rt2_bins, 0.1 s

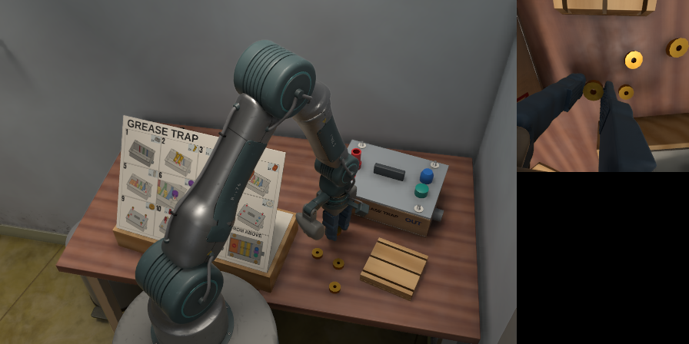R 261 -379 56, 0 0 -100, -55 84 0, 27. Base. Camera -573 -78 1197, 69 -10 -72, -20 -98 -6

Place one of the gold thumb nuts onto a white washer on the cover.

0 131 126 146 128 128 138 195 128 128 128
